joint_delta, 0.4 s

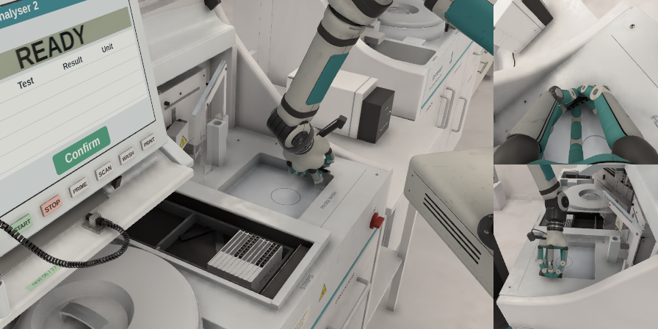R joints -38 56 102 -75 46 -31, 583 186 53, 50 -50 -71, -50 50 -70, 19, tips 0 -5 145, 12 -1 147, 12 20 147, -13 20 146, -12 -1 148. Torso joints 878. Camera -553 695 792, 82 -24 -52, -26 -96 4

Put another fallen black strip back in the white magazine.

R529445522609414376484t500502499i496503498m499495499r501497499l504503498
